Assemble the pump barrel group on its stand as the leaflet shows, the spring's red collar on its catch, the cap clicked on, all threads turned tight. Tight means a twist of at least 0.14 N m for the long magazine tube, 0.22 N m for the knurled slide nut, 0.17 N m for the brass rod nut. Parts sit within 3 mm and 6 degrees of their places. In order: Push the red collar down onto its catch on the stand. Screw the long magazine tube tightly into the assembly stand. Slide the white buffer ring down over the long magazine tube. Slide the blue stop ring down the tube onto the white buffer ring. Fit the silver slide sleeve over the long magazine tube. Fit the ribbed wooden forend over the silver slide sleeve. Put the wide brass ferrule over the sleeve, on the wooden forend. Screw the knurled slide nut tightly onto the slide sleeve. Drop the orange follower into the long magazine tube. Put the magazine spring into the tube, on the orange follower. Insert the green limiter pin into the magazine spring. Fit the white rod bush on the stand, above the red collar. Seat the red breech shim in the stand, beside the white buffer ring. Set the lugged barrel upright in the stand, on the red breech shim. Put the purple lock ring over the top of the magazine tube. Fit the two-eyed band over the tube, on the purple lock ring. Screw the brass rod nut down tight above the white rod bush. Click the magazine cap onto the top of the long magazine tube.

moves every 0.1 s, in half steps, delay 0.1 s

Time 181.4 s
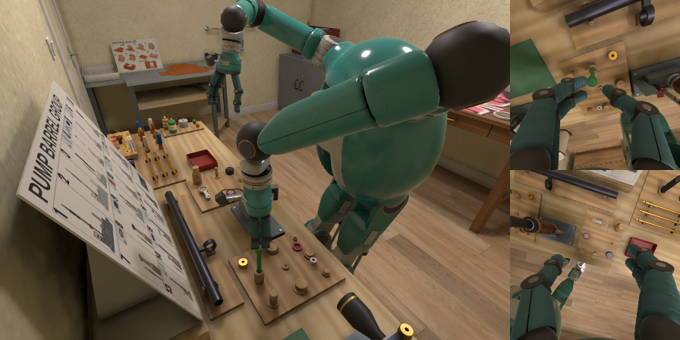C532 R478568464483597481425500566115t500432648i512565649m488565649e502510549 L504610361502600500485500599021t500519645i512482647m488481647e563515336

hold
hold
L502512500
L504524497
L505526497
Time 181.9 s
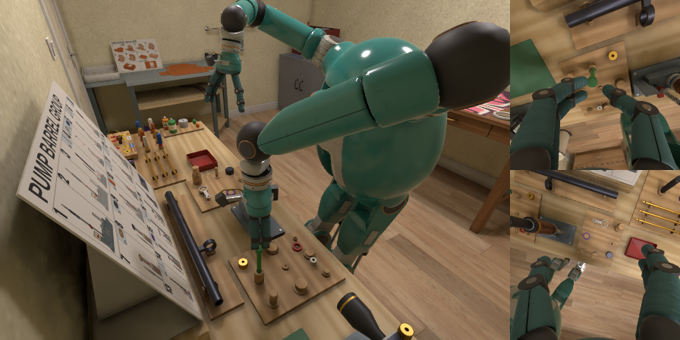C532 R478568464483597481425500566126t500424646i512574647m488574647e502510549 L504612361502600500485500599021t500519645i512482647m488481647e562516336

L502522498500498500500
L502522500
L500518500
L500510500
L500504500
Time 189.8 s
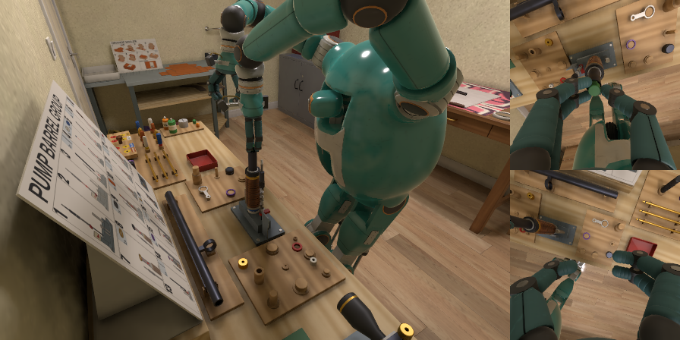C532 R478568464484597481425500566045t500468630i512530630m488531630e502510549 L500582417501600499484501599013t500517645i512487645m488487645e544495365

Lt500506501i500490501m500489501
Lt500503501i500494501m500494501
Li500498500
Lm500501500
Li500501500
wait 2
L508478490500510498500t500498500i500501500m500502500
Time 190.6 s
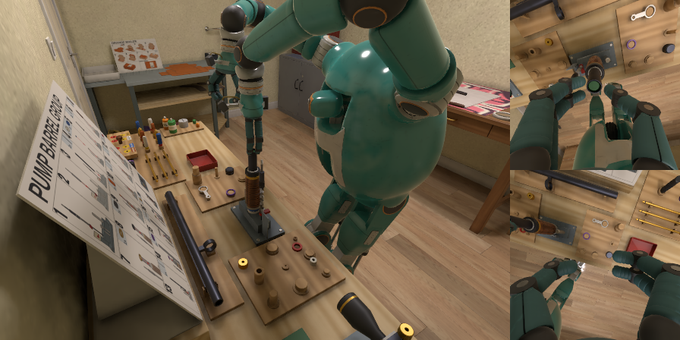C532 R478568464483597481425500566045t500468630i512530630m488531630e502510549 L500583417501600499484501599026t500522645i512479647m488479647e544495365

L520462477499524496500t500491497i500506498m500507498
L537476453501538496500t500497499i500502499m500502499
L551506432501546494500t500491497i500508498m500507498e548516435
L556534425501542494500t500501501i500500501m500500501e548524435
L554552427501536496500t500495499i500504499m500504499e545528442
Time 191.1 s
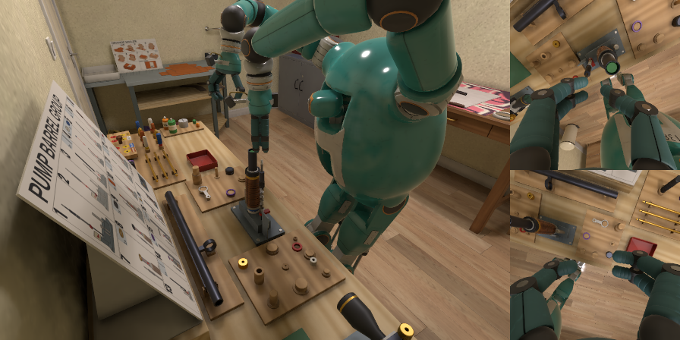C532 R478568464484597481425500566045t500468630i512530630m488531630e502510549 L508579408504600499510500599016t500516644i512483645m488483645e552496355

L552566434501532496500t500506502i500497501m500497501e540536445
L548566439502530498500i500497501e540538449
L549570443502530500500e540538455
L552580444502532500500t500502501e538540457
L547578449502536502500
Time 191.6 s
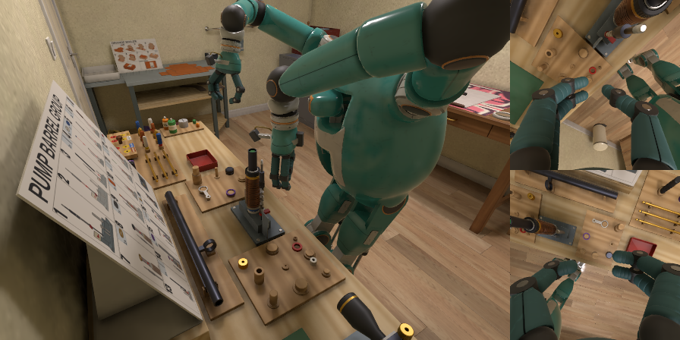C532 R478569464484597481425500566045t500468630i512530630m488531630e502510549 L524598388507600499543497590020t500519645i512482646m488482646e566508338

L546580456500538502500
L547586460500540502500
L542590465503542504500
L536594468503544504500
L531592471501542506500
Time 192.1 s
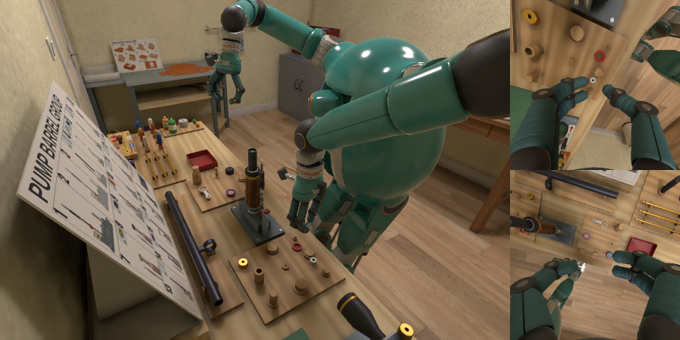C532 R478568464483597481425500566045t500468630i512530630m488531630e502510549 L537621377505600500574497568021t500520646i512482646m488482646e572520330

L524576477501534506500
L515552483501524504500
L508528490498514502500
L502512498
L500502500500500500500
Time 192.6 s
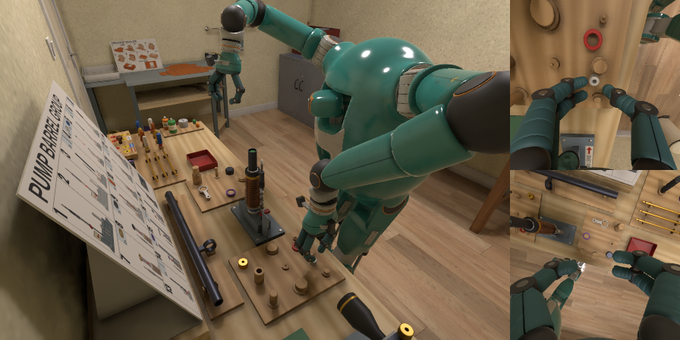C532 R478568464483597481425500566045t500468630i512530630m488531630e502510549 L541637372501600499588499548021t500520646i512482646m488482646e571526329

L500500500
hold
hold
L502516500
L502530500e493528497
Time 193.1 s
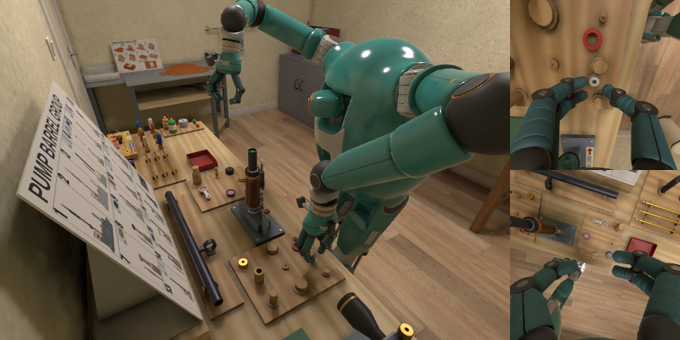C532 R478568464483597481425500566045t500468630i512530630m488531630e502510549 L542638372501600500588499548021t500520646i512482646m488482646e571527329

L502534498e497536495
L502528498e497528496
L500516500
L498504500
hold
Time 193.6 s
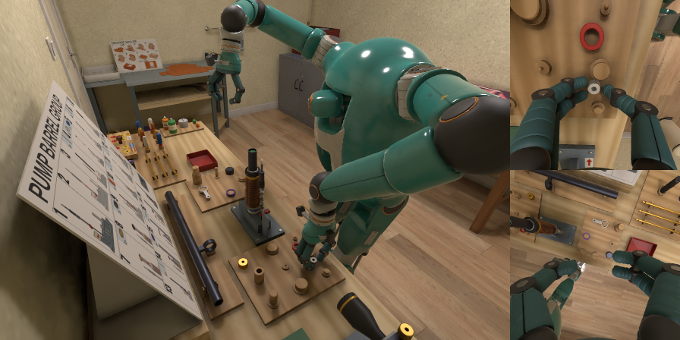C532 R478568464483597481425500566045t500468630i512530630m488531630e502510549 L542644372501600499588499548021t500520646i512482646m488482646e570533328

Lt500495500i500504500m500503501
Li500505500m500504501
Lt500495500m500504500
Lt500496500i500505500m500505500
Lt500496499i500502499m500503499
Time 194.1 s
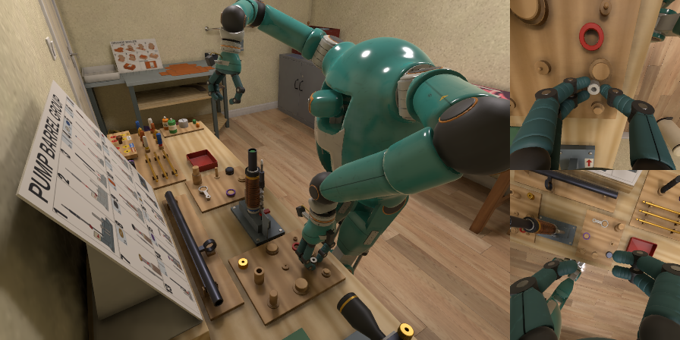C532 R478568464483597481425500566045t500468630i512530630m488531630e502510549 L542644372501600500588499548012t500515646i512485647m488486647e570533328

Lt500493497i500505498m500505498
hold
Lt500492497i500508497m500505498
hold
Lt500494498
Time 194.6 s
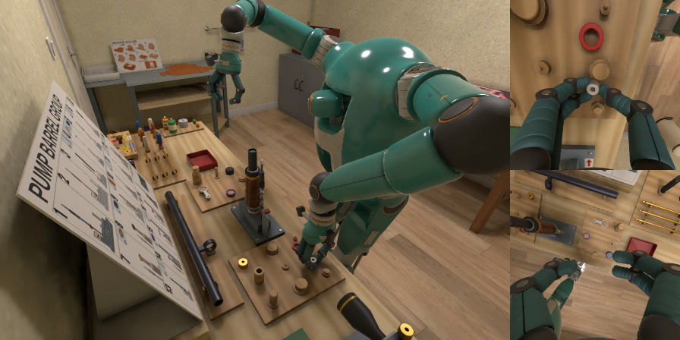C532 R478568464483597481425500566045t500468630i512530630m488531630e502510549 L542644372501600500588499548008t500512645i512485647m488489645e570533328

Lm500503499
L500498500
L500488500
L498476502
L488460509
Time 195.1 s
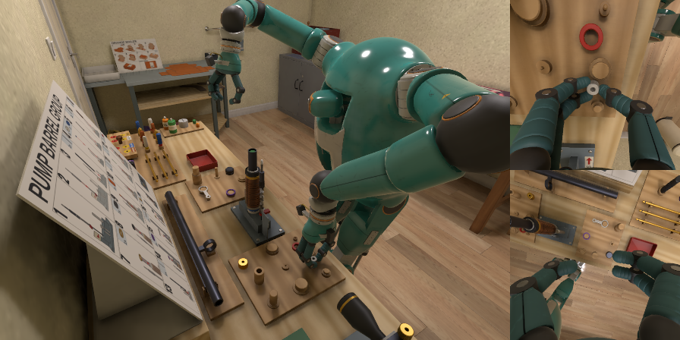C532 R478568464483597481425500566045t500468630i512530630m488531630e502510549 L542642372501600500588499548008t500513645i512485646m488490645e571532328

L477448517
L465434526
L458424531
L456416536502500500500e483456518
L458418535
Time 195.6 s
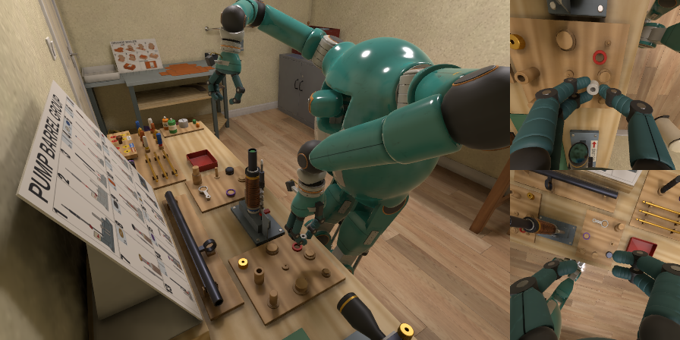C532 R478568464483597481425500566045t500468630i512530630m488531630e502510549 L532623379501600500588499548008t500513645i512486646m488490645e569522331

L458418535
L458416535500500502500
L460414535
L462416534502500500500e485460524
L464416534
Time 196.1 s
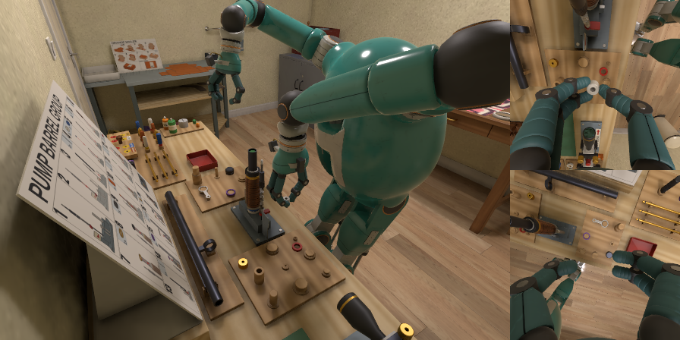C532 R478568464483597481425500566045t500468630i512530630m488531630e502510549 L522602388500600501588499548008t500513645i512486646m488490645e566515335

L465414536
L467416540
L466420542
L464436551e465468540
L462462555e455470550
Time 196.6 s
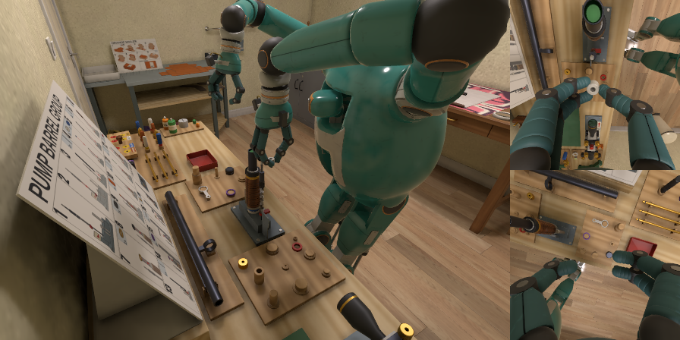C532 R478568464483597481425500566045t500468630i512530630m488531630e502510549 L511578400500600501588499548008t500513645i512486646m488490645e558503345

L473496538498500498500e461488537
L487520517496500499500
L495522505
L500516500
L500508500
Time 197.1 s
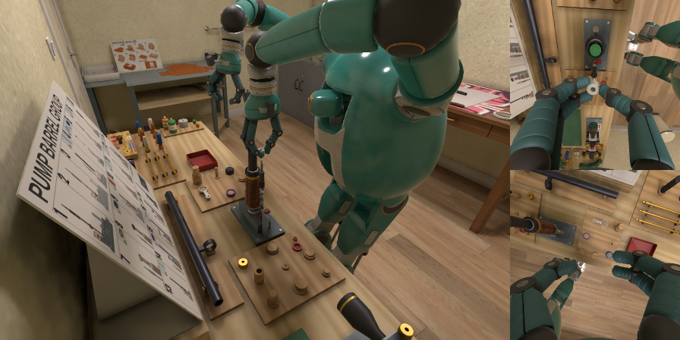C532 R478568464483597481425500566045t500468630i512530630m488531630e502510549 L507580406501600499588499548008t500513645i512486646m488490645e552502350

L500506500
L500506500
hold
L500502500
hold
hold
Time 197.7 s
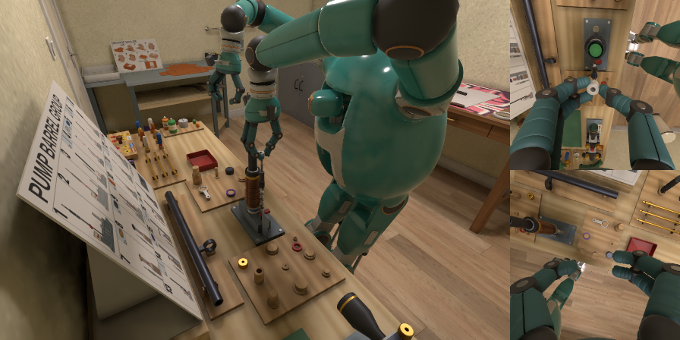C532 R478568464483597481425500566045t500468630i512530630m488531630e502510549 L507582406501600499588499548008t500513645i512486646m488490645e551503350

hold
L502504500502500502500
L504508497503500504500
L502510498
L500510500
L500518500
